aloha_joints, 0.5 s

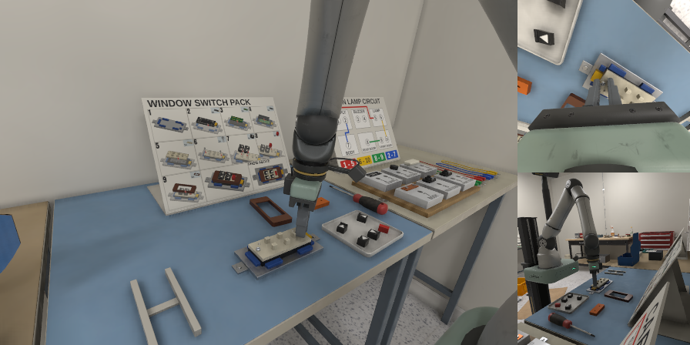R joints -23 32 -35 129 38 30 101, 424 -52 41, 0 0 -100, -59 81 0, 13. Torso joints 557. Camera 91 307 346, 76 -54 -36, -56 -82 6
[-0.393, 0.558, -0.611, 2.249, 0.666, 0.520, 1.768, 0.12, 0.557]

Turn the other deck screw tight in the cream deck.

[-0.173, 0.490, -0.349, 2.248, 0.370, 0.459, 0.926, 0.12, 0.557]
